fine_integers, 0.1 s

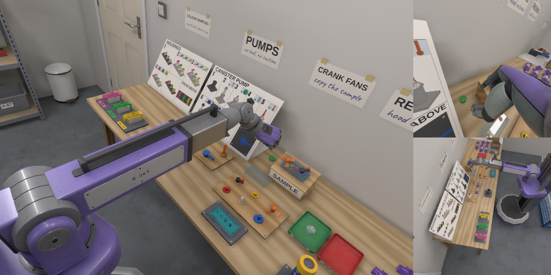R 753 -284 145, 45 3 -89, 21 -97 8, 22, tips 15 19 122, 16 76 123, 6 37 86, -8 31 78, -18 32 70. Base. Camera -45 -410 745, 69 35 -63, 52 -85 10
75272,-28406,14502,30083,3529,7264,2220,1531,1891,12175,1558,7561,12297,642,3661,8632,-840,3134,7814,-1801,3183,7029,0,0,0

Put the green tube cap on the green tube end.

79407,-30303,10381,29991,934,8641,2221,1542,1872,12176,1553,7556,12296,640,3671,8633,-841,3121,7756,-1753,3252,7007,-1,-6,0
